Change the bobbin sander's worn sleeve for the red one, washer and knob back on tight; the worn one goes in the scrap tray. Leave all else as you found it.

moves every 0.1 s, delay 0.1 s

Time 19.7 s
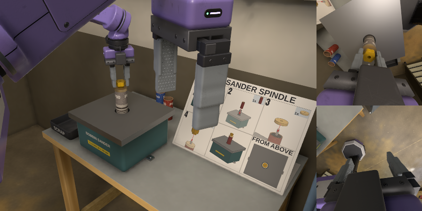C527 R507540328500600500539500408094e449526284 L467594471500600500413500452034e393528507

L501500500500427500500
L501500500500427500500
L501500500500427500500e498476482
L501500500500427500500
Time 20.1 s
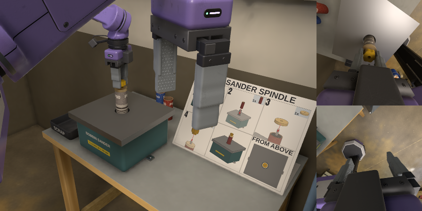C527 R507540328500600500539500408094e449526284 L467594471500600500479500402034e392520502

L501500500500427500500e499476479
L501500500500427500500
L501500500500427500500e501475474
L501500500500427500500
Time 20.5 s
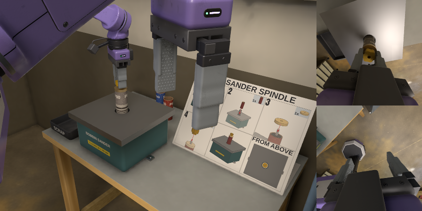C527 R507540328500600500539500408094e449526284 L467594471500600500560500420034e391512494

L501500500500427500500e502477468
L501500500500426500500
L500500500500426500500e504480464
L500500500500427500500
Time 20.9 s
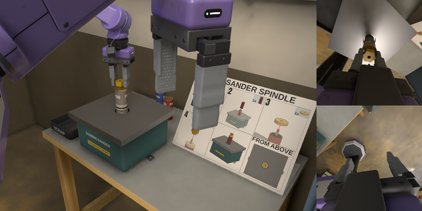C527 R507540328500600500539500408094e449526284 L467594471500600499600500493034e392504483

L500500500501431501500e505485464
L500500501501451501500
L500500501501473501500
L500500500500491500500
